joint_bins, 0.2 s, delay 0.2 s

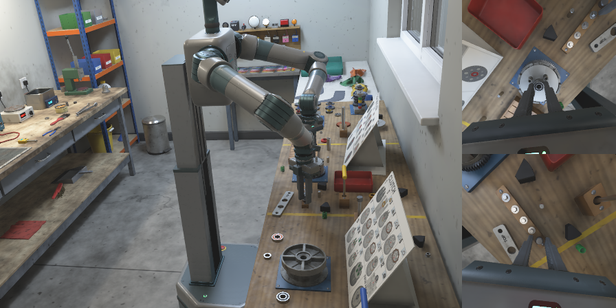R joints 77 48 -125 116 -122 56 36, 438 -281 33, 0 0 -100, 71 -70 0, 33. L joints 73 16 -107 110 66 -76 55, 449 0 96, 0 0 -100, -71 -71 0, 26. Torso joints 918. Base. Camera 543 -1889 953, -22 89 -40, 98 20 -10

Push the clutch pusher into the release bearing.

128 128 128 128 128 128 128 17 128 128 128 128 128 128 128 72 128 128 128 128
